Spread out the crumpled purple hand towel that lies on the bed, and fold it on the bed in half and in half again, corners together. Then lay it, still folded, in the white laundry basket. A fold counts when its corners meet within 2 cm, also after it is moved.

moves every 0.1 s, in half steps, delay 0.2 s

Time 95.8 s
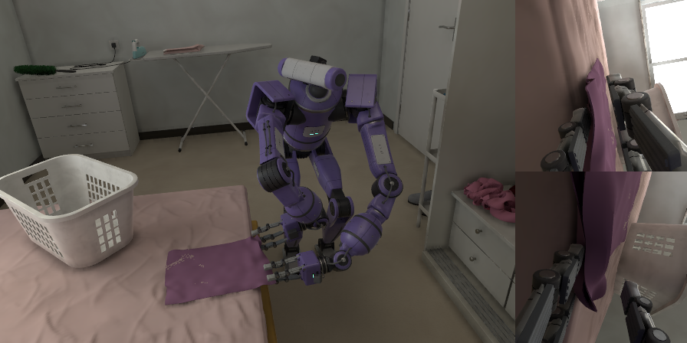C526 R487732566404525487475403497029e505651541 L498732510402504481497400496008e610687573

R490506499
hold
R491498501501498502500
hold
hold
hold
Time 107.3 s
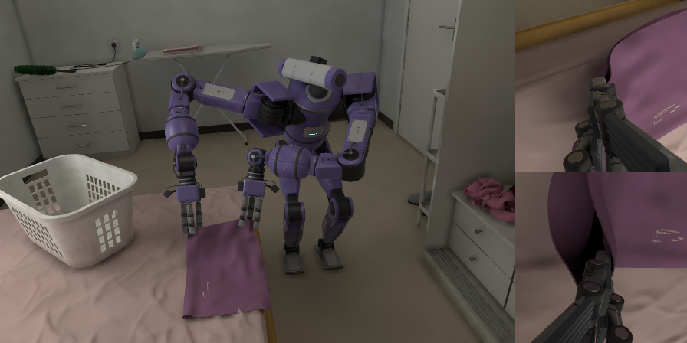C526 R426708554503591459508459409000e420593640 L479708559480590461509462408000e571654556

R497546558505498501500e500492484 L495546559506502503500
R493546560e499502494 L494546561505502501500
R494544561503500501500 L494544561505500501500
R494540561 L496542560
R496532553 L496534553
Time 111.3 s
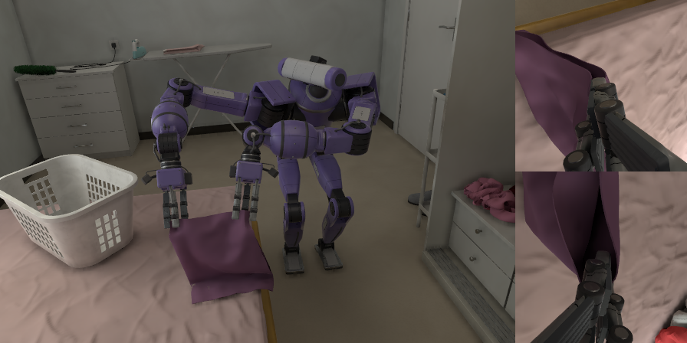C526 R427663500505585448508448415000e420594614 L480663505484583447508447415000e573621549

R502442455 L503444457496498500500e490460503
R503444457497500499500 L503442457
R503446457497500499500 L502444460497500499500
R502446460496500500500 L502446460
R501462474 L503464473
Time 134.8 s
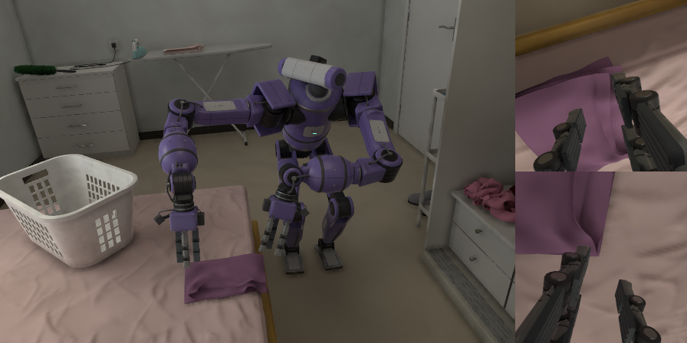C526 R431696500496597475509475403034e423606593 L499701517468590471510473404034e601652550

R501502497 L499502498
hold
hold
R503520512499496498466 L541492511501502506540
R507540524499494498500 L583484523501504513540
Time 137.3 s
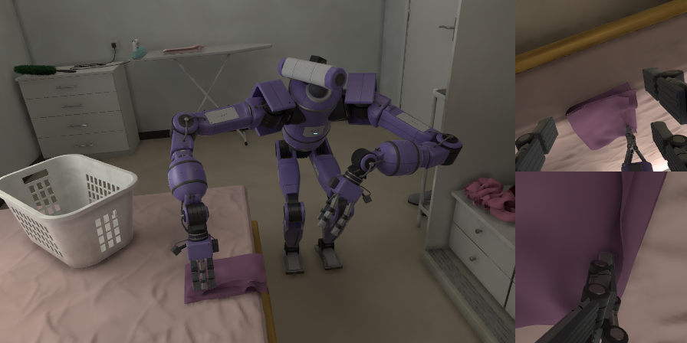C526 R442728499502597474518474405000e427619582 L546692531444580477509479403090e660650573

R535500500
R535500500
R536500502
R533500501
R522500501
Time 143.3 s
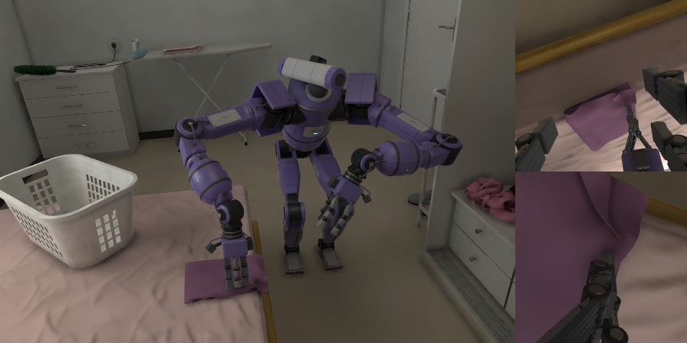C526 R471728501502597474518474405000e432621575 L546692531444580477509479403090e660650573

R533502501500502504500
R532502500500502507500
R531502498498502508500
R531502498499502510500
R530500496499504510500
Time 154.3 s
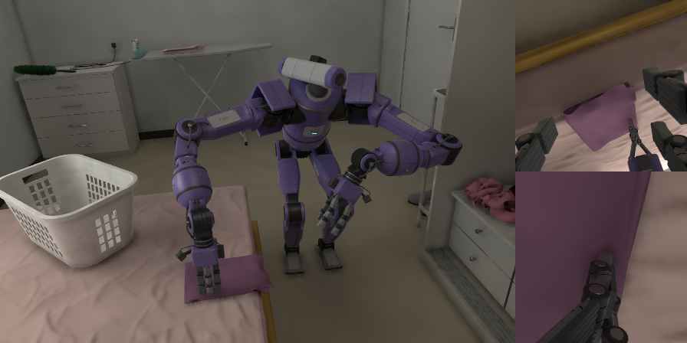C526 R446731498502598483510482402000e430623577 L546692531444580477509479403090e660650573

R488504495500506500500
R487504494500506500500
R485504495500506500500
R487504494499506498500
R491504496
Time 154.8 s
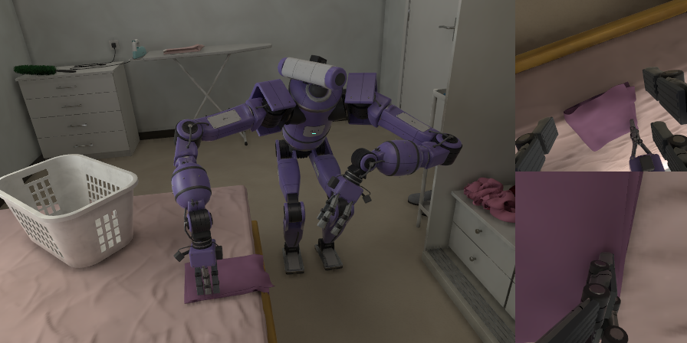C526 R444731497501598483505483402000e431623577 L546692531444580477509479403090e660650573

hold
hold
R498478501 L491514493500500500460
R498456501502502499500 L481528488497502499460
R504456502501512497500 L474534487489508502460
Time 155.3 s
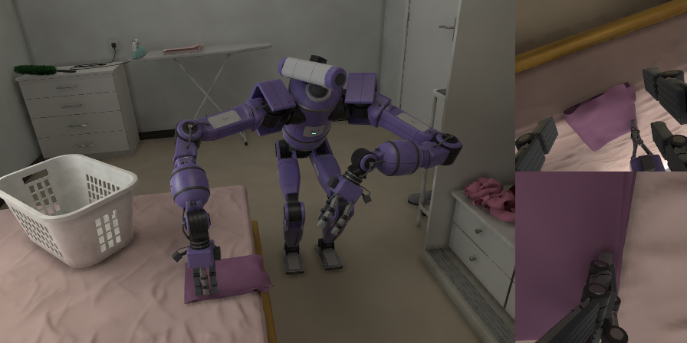C526 R443729496501598482503482402000e430622577 L546693530444580477509479403090e659651573

R510472506500524496500e495480507 L473532486477514504500
R512484509501530495500e498484504 L473534486471516505460
R512488509501532495500e498490504 L470534485469516507500
R512488509501534495500e497492506 L470532485470518508500
R513490511500534493500e497490506 L470532485469518507500
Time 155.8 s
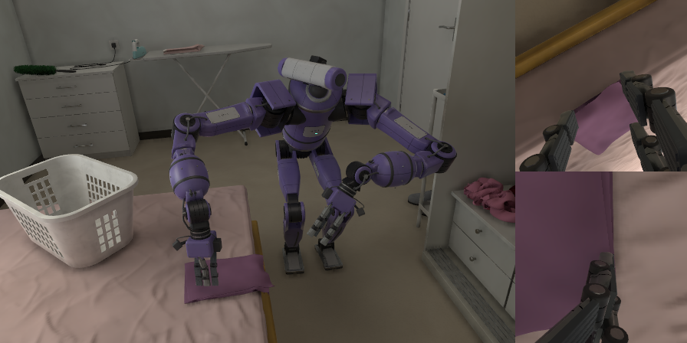C526 R445721498501598483482483403000e429617580 L538703526438572469499460408050e655660574

R513490511500532493500 L470534485469518507500
R512490509500532493500 L470534485471518505500
R512488509501532495500 L471534487471518505500
R512488509501532495500 L470532485469518507500
R512488509501532495500 L471534487470518508500
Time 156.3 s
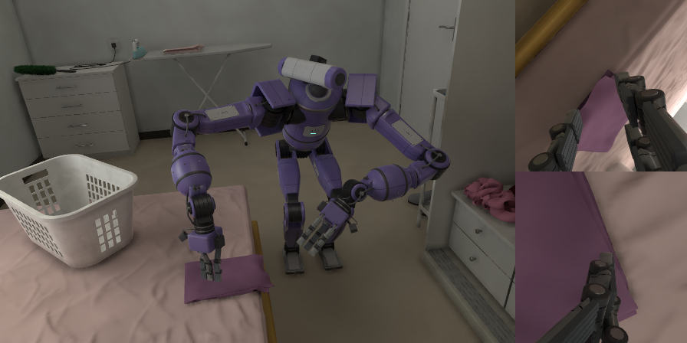C526 R448718501501598483452485414000e428615582 L530711522428559463487436424040e652667576

R512490509500534493500 L470534485469518507500
R514490508500534493500 L470534485469518507500
R513490511501532495500 L471532487471518505500
R512488509501532495500 L471532487471516505500
R512488509501532495500 L470532485469516507500
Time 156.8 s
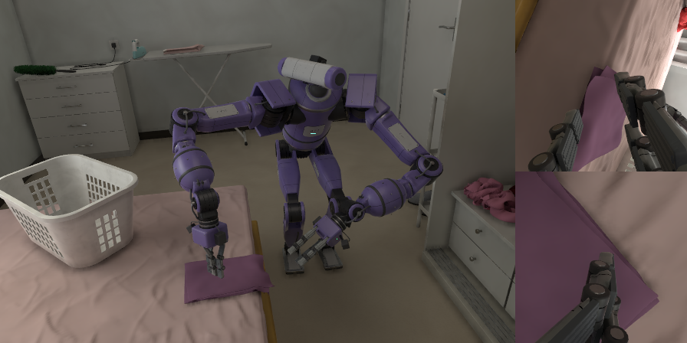C526 R452715503501598483426489433000e427613584 L521721518418543462480417449040e646673576

R512490509501532495500 L471534487471518505500
R514490508499532494500 L472532484471518505500
R512490509499532494500 L470532485471518505500
R512490509501532495500 L470532488471518505500
R510492508501528495500 L470528488475514505500
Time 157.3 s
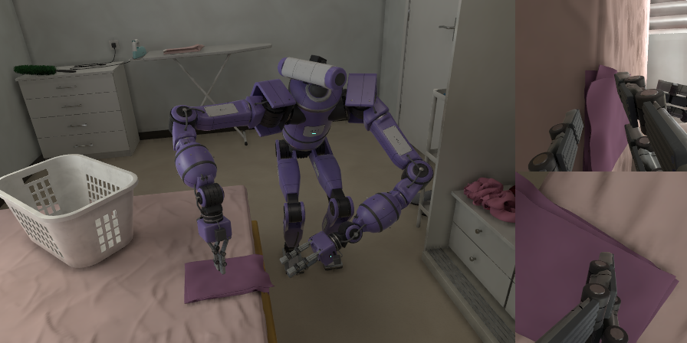C526 R455712506501598482409494459000e426612585 L513730514410528466479405478040e635676572

R507494505500522496500 L467524487481510504500
R505496504501512497500 L462518487489506502500
L461512488
L461510488
R500498500 L463508489
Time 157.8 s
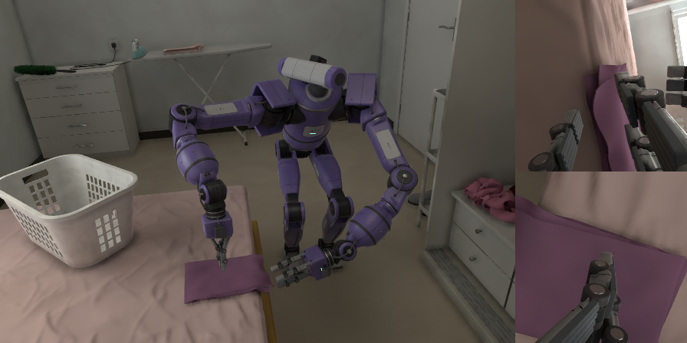C526 R457711507501598483403497475000e426611586 L504736511406520471481402495040e621679569

L477504493
hold
hold
hold
hold
hold
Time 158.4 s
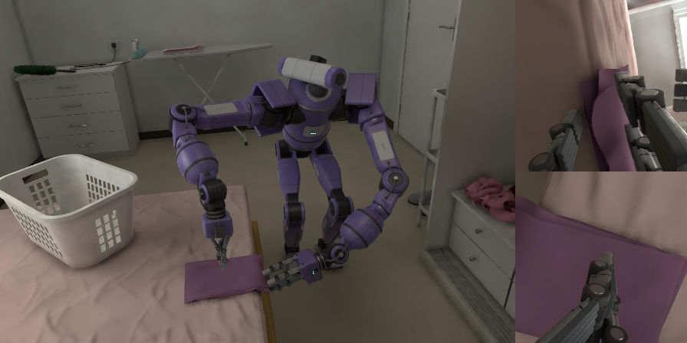C526 R457710507502598483403497474000e426611586 L499737509407520471480402494040e615680568

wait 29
L500500500500500500460
hold
hold
hold
hold
hold
hold
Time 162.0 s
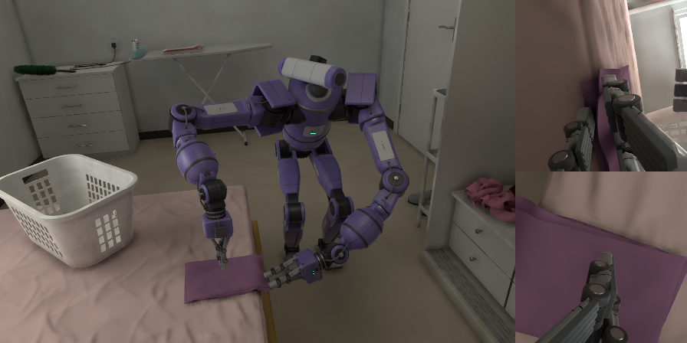C526 R457710507502598483403497474000e426611586 L499737509407520471480402494000e616680568

hold
hold
hold
hold
hold
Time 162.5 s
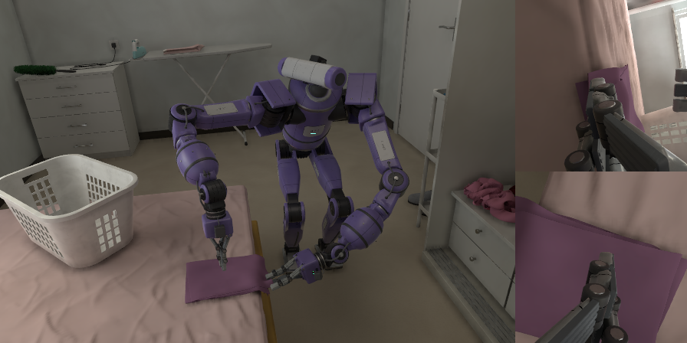C526 R457710507502598483403497474000e426611586 L499737509407520471480402494000e616680568

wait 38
L499498498
L499492498
L496486498
L496484498
L496486498
L499492498
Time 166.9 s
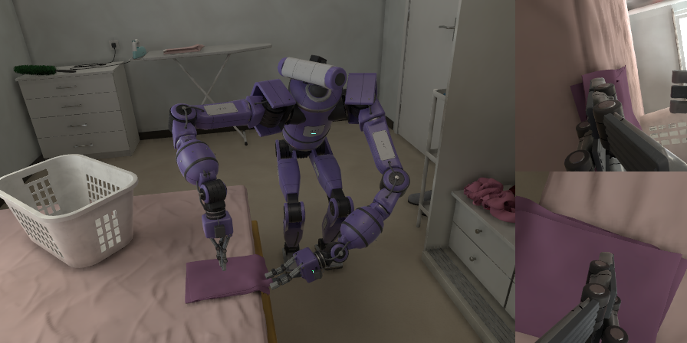C526 R457710507502598483403497474000e426611586 L498734509407520471480402494000e616679567

hold
hold
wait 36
L497500495500502500500
L494498490500504500500
L493496488500506500500
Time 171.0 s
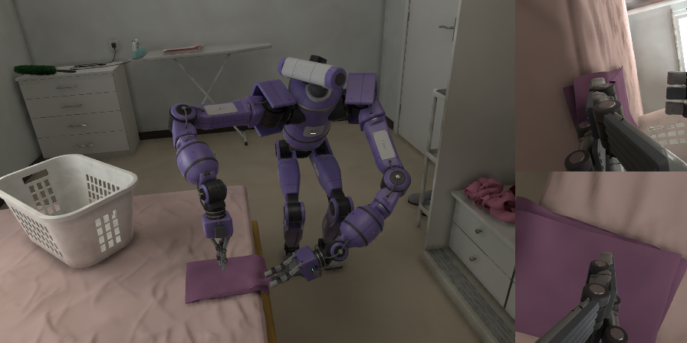C526 R457710507502598483403497474000e426611586 L498733508406520471480402494000e616678567

L496498489500506500500
L495498487500506500500
L493500488502506499500
L493496488500506500500
L496498489500504500500
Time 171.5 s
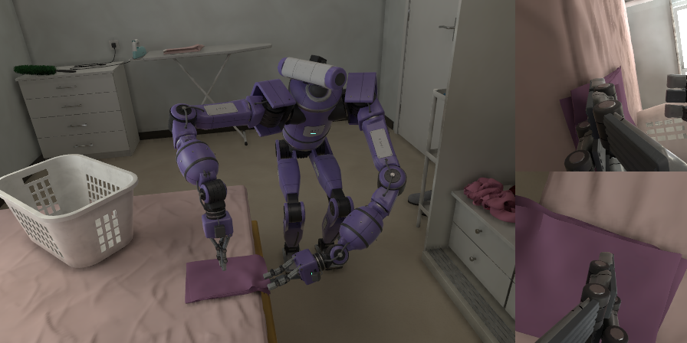C526 R457710507501598483403497474000e426611586 L496733505405520477480402495000e610674563

hold
L499500498500502500500
hold
hold
L500500500
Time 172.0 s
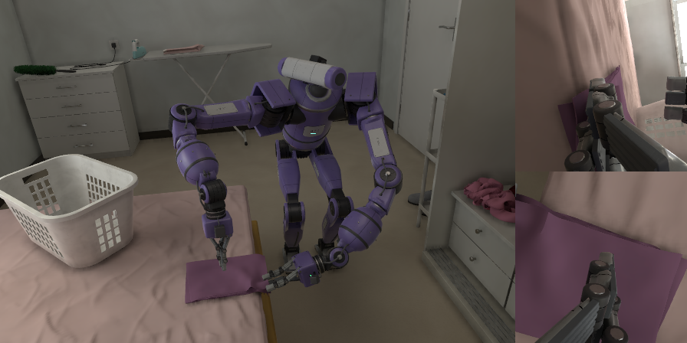C526 R457710507502598483403497474000e426611586 L496732503404520479480402496000e608672561

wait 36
R535514496507502500500
R571528491513502502500e530526441
R587532486515502503500
R583530488514504501500
R578532491514504501500
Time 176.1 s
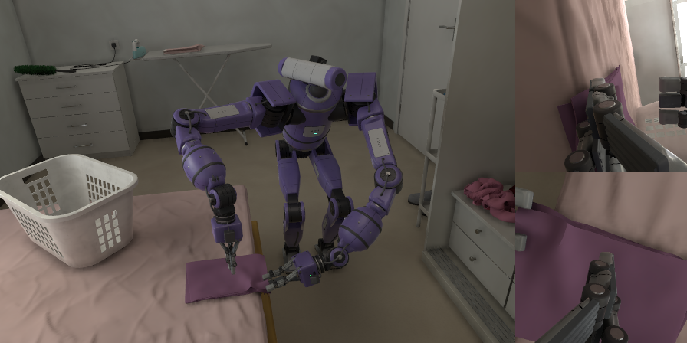C526 R469715505500600490403498475000e431615577 L496733503404520479480402496000e608673561

R571534491514502501500 L500500500
R547538493
R520540498
R500540500500500500500
R492538498
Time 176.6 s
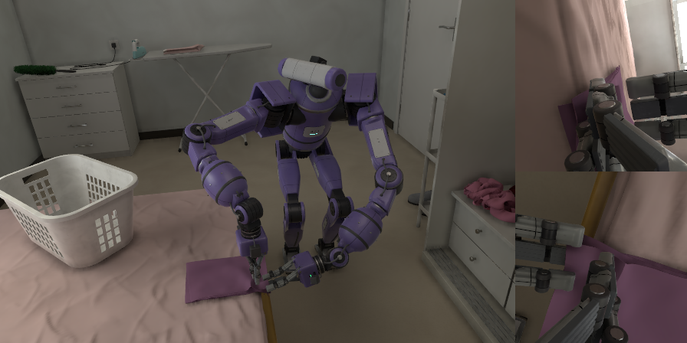C526 R484725504500600500403500477000e440624565 L495732503404520479480402496000e608673561

R473524497499502503500
R459508496e492492510
R451500496498502504500
R450498494499502505500
R449500495
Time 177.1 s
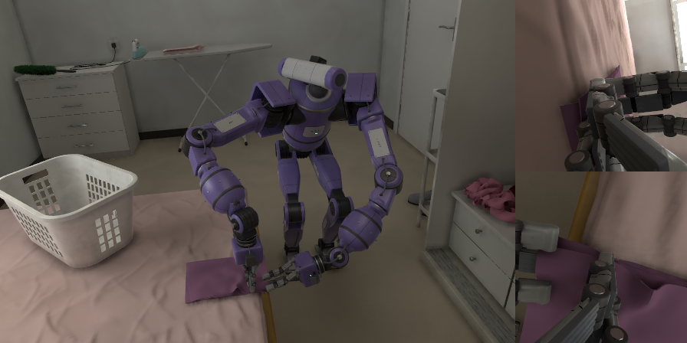C526 R476730503498600499402498478000e440626565 L495732503404520479480402496000e608672561

R450500494500500504500
R449500493499500505500
R445500493500502507500
R438504497500504507500
R442506497500502507500
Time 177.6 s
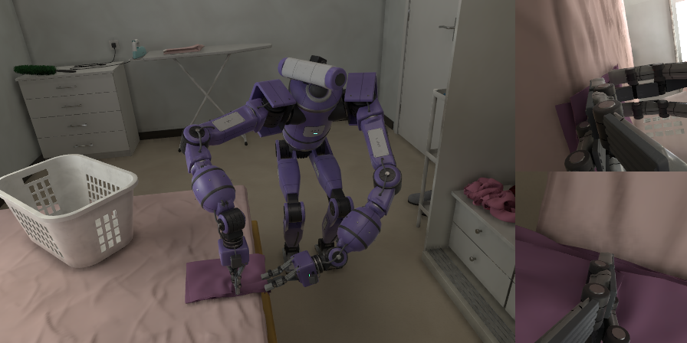C526 R464729501494600499402494479000e437625568 L494732503404520480481402496000e607673561

R433504497499502510500
R450502494499502505500e498494501
R450500494499502505500
R450498494499500505500
R450500494499500505500
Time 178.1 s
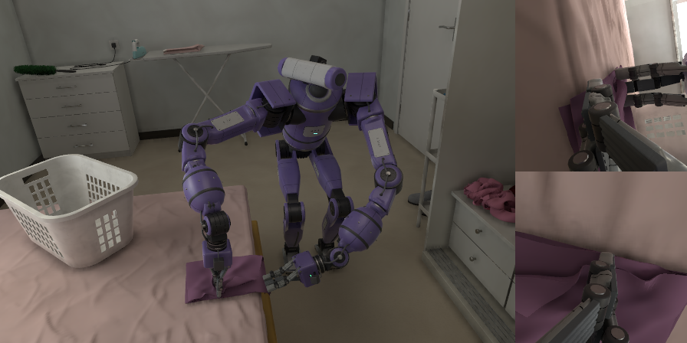C526 R449730499489599498402489481000e436624570 L496732503404520479480402496000e608672561

R452500493499502505500
R452500493499502505500
R450500494499502505500
R450500494
R453500495499500503500
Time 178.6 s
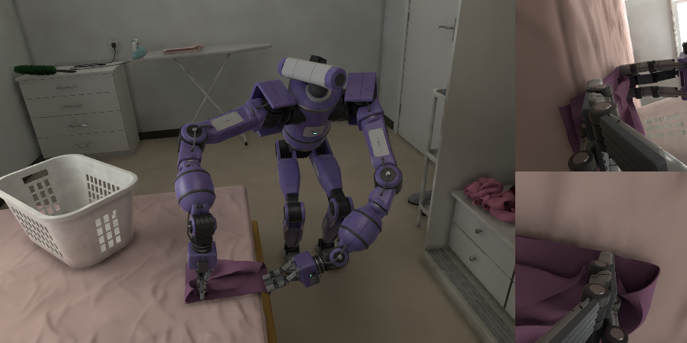C526 R436730498484599497403484482000e435625571 L495732503404520479480402496000e608672561

R456496496499500503500
R460490498
R469468502
R481444504
R487430505e484460521
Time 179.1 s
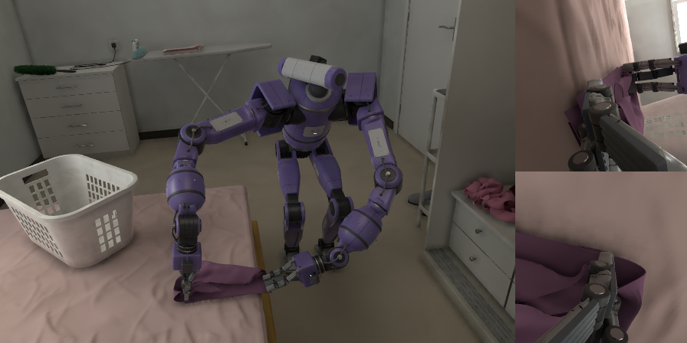C526 R425727497483599497403483482000e433625573 L495732503404520479480402496000e608672561

R490434506e488460519
R495460503
R498488501
hold
hold
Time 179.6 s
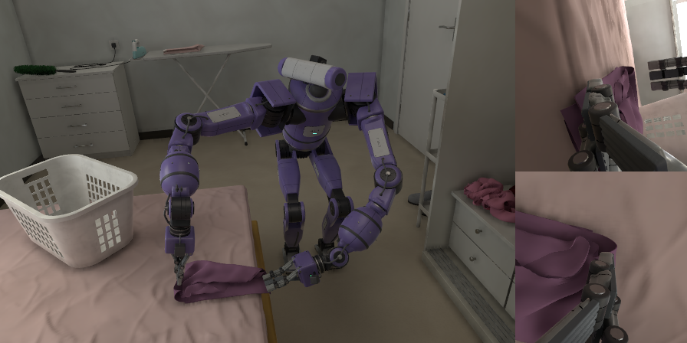C526 R422714498483598497403483483000e431617577 L495732503404520479480402496000e608673561

hold
hold
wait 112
R518500499503486498500 L514496501500500500540
R536498498504470495500 L530494503500500500540
R544496495506464494500 L539494503500500500540
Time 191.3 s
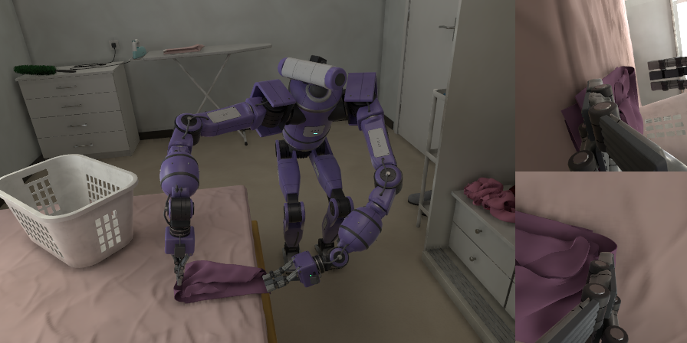C526 R424714498484599497404483478000e431617576 L496732503404520479480402496000e609672561

R542498496506466494500 L536492502500500500540e536486498
R544500495505466493500 L534492503500500500540
R544500495505464493500 L534490506500500500540
R543500498506464494500 L536488507500500500540
R543502498506464494500 L536484507502500499540
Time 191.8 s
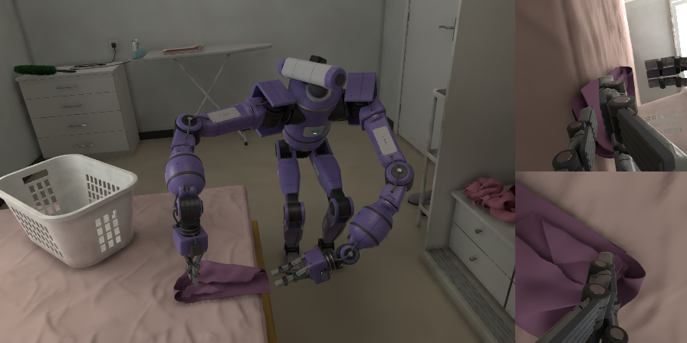C526 R435713497491600498416491447000e432618575 L506730504404520479480402496030e620670561

R543504498504464495500 L535482508504500495500
R541504499501466497500 L534478510505498493500
R539506500502466499500 L534476510504498491500
R540506502502464499500 L535474512504498491500
R542508501502464496500e507500491 L535472512506498490500
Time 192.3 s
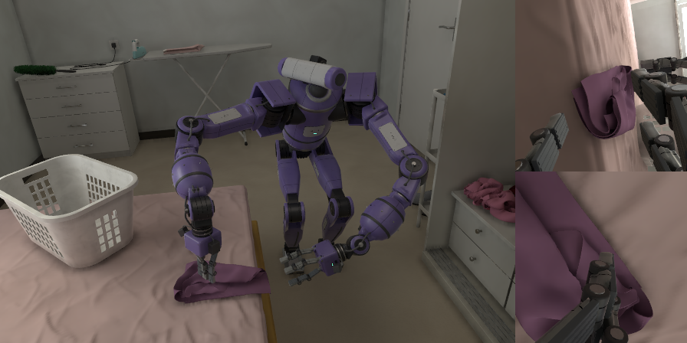C526 R447714497494600498438495422000e433619573 L516724507406526478475403493070e632663561

R540508502502464496500e509498488 L536470514507498491500
R540508502501464497500 L535468512507498491500
R542508501501464497500 L533472513506498490500
R540510502502464499500 L533470513506498490500
R540508502502464499500 L535472512507498491500
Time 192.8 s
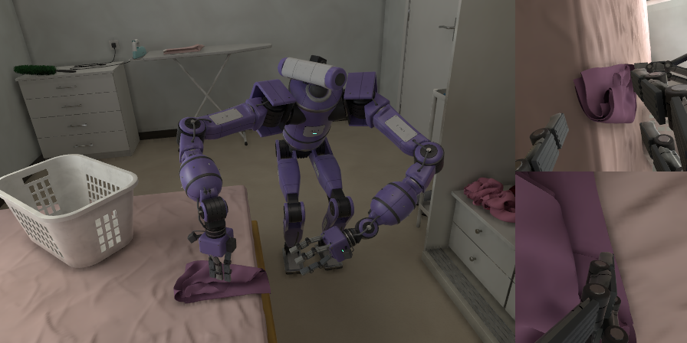C526 R458716497497600498468498405000e435620571 L526716510410536477467407487070e643650561

R540508502501464497500 L535470512507498491500
R540508502502466496500 L533470513506498490500
R538512501502468496500 L530474512504498491500
R531518501502470499500 L527478510505498493500
R522528501500482500500 L516486507
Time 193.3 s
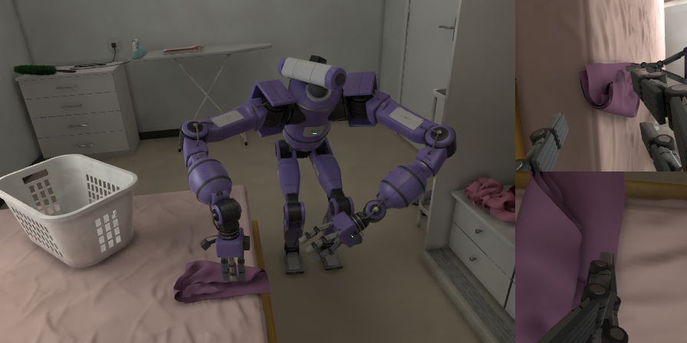C526 R469719498500600500501500400000e438622568 L535708514414545476459411481070e651636562

R513536502 L505492501
R504540502
R504538502
R504524514e500502500
R502508527
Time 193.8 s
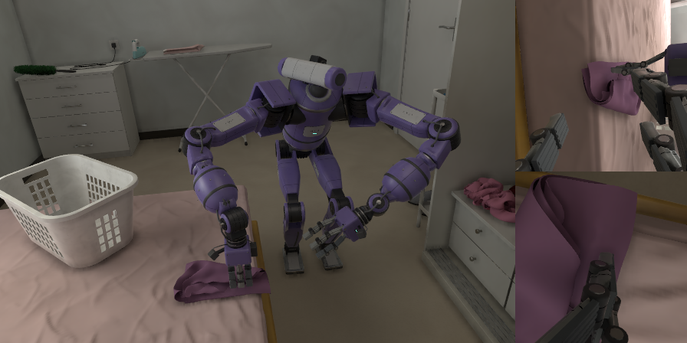C526 R473728498500600500509500400000e440627565 L537706515415546476458412479070e653632562

R505496532 L501500502
R505496536
R508496537
R509494539
R512492540
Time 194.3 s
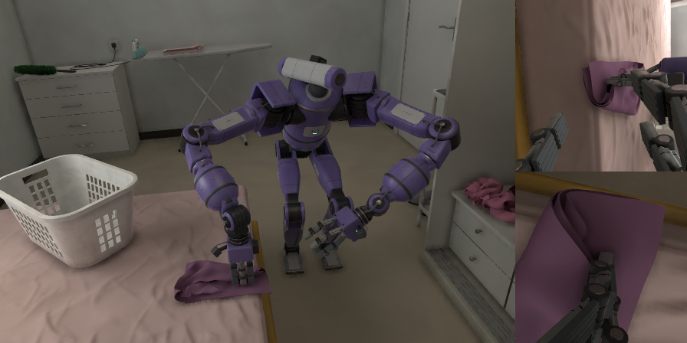C526 R474729507499600500509500400000e436624569 L537707515415546477458412479070e653632562

R513492541
R513492541
R513492541
R513492541
R511494538
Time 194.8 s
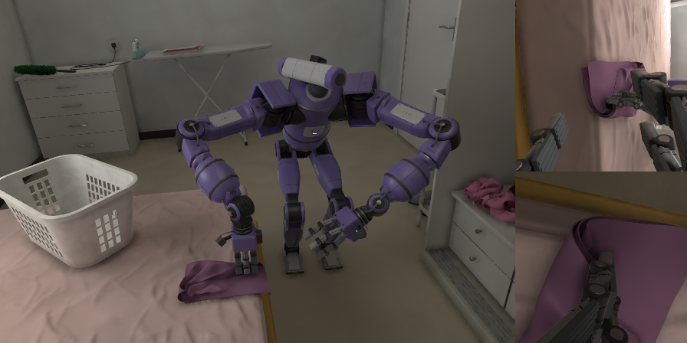C526 R477726518499600499509499400000e432621574 L537707515415546477458412479070e653632562

R507496524
hold
hold
R500500500502500499500
hold
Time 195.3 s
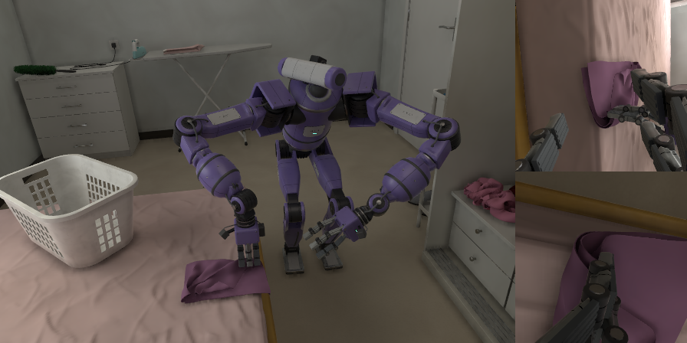C526 R479726523500600500509500400000e431620577 L537707515415546477458412479070e653632562

hold
hold
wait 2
R506498515
R511496531
R513494539
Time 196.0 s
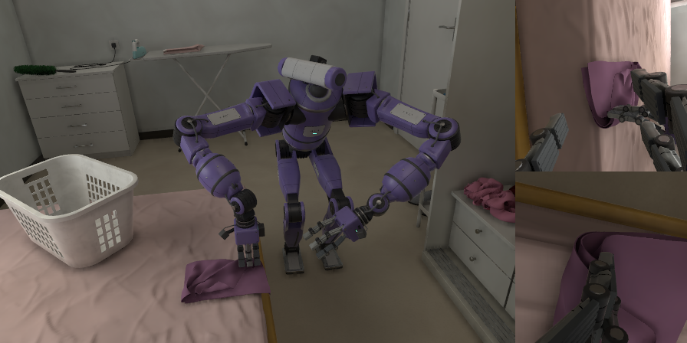C526 R479725524500600500509500400000e430619577 L537707515415546477458412479070e653632562

R512494537
R512500537
R511504538e497492506
R508508537e495490507
R508508537
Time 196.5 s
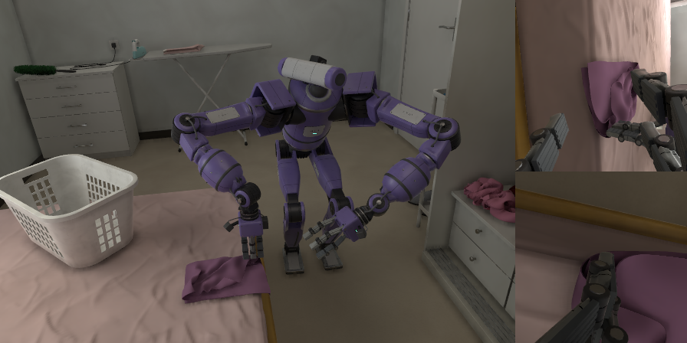C526 R482725535500600500509500400000e428617580 L537707515415546477458412479070e653632562

R508510537
R508508537
R507498535
R502484531
R493462516
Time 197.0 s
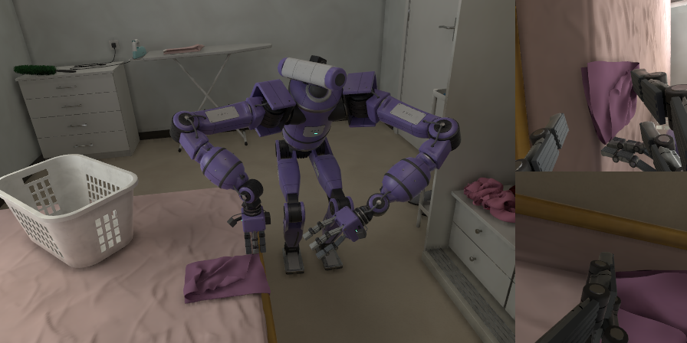C526 R484726545500600500509500400000e427616583 L537707515415546477458412479070e653632562

R487442501
R484436493
R481444488500504500500
R476462482499516498500
R471476475497528499500
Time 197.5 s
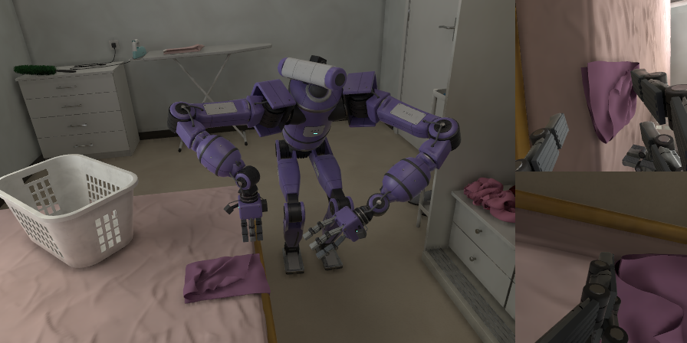C526 R481713545500600500507500400000e424608591 L537706515415546477458412480070e653632562

R468486470496536498500
R466490466496538498500
R466492466496536498500
R466490466495536499500
R465490467495536499500
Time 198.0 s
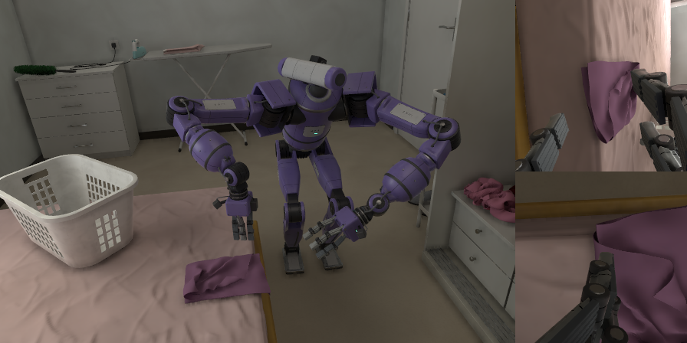C526 R473708537502600496476497403000e423605595 L537707515415546477458412479070e653632562

R465492467495536499500
R467492468496536498500
R471492471497534499500
R482494481497520499500
R494498494498506501500
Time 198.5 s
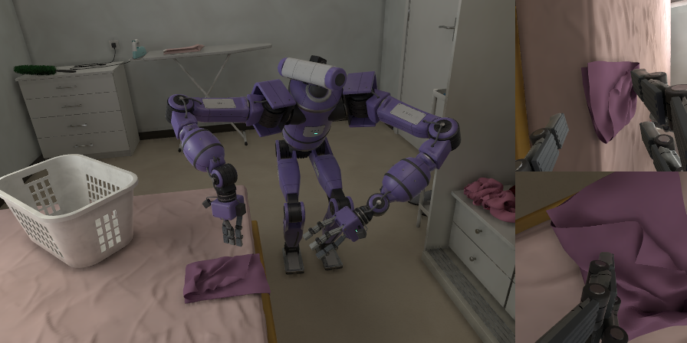C526 R464706529501600492445494417000e422604596 L537706515415546477458412479070e653632562

hold
hold
hold
hold
hold
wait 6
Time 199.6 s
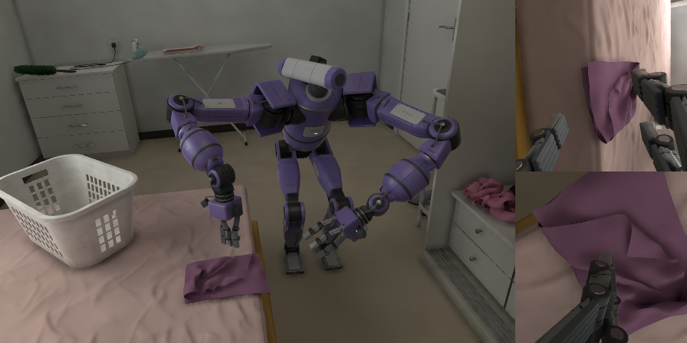C526 R463705528500600491443493418000e422604596 L537706515415546477458412479070e653632562

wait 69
R499502498500502500540
R499504494500516500500
R498506489501530497500
R497506488501536497500
R497506488502536499500
R497506488502536499500
R496506486501536497500
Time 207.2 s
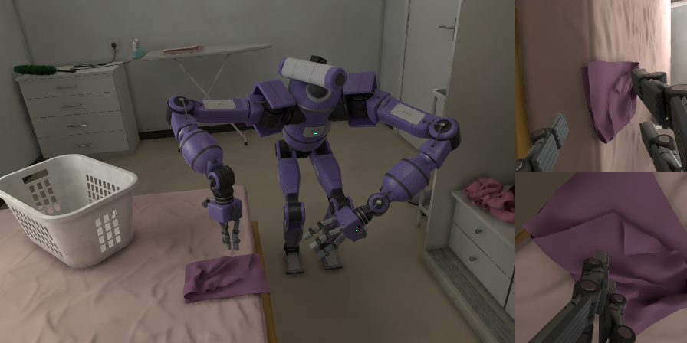C526 R462707526500600492426494433018e423606594 L537707515415546477458412479070e653632562

R496506486499536498500
R497506488500536500500
R497508488502536499500
R497508488502536499500e507504484
R497506488502536499500e508500486
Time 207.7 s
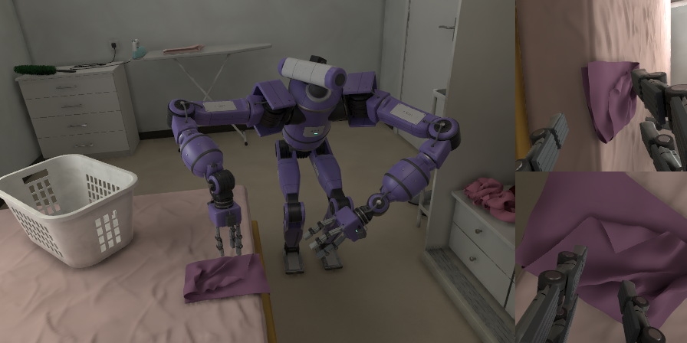C526 R461708522498600493408496462040e424609590 L537706515415546477458412479070e653632562

R499504487499536498500
R499508487501536497500
R496508486502536499500
R496506489500536500500
R497506488500536500500
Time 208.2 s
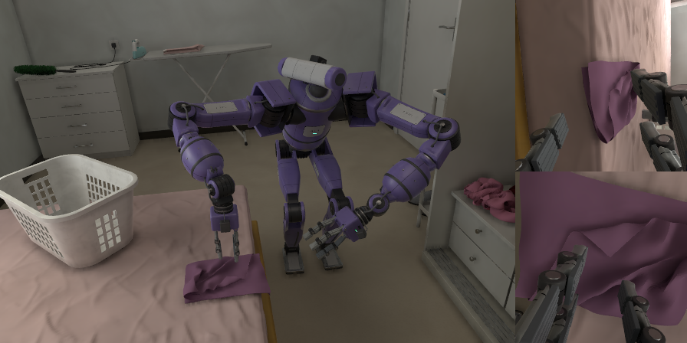C526 R461710518498600495400498495040e426610586 L537706515415546477458412479070e653632562

R497506488502534499500
R497508488501534497500
R497506488501536497500
R497506488502536499500
R499508487500536500500
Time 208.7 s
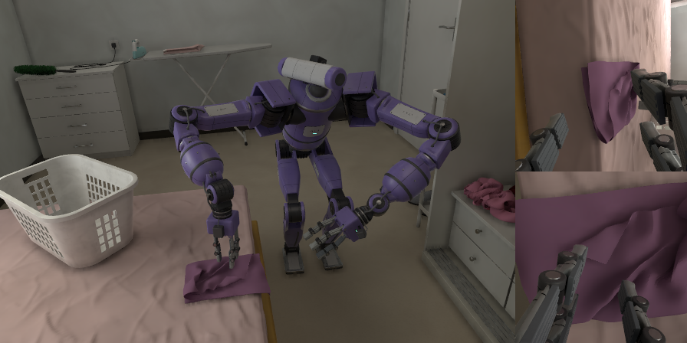C526 R460712515498600496404499529040e427612584 L537707515415546477458412479070e653632562

R497508488500536500500
R497506488501536497500
R497506488501536497500
R497506488500536500500e508500486
R497506488500536500500
